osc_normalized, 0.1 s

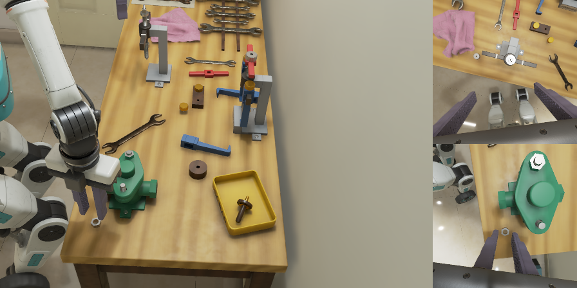R 262 -499 52, 0 0 -100, 80 -60 0, 29. L 441 -4 237, 0 0 -100, 0 -100 0, 128. Base. Camera 249 -1085 863, 30 62 -73, 93 -36 7

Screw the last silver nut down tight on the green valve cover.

[-0.001, -0.001, -0.020, 0.003, 0.001, 0.040, 0.54, 0.000, 0.000, 0.000, 0.000, 0.000, 0.000, -1.00, 0.000, 0.000, 0.000]
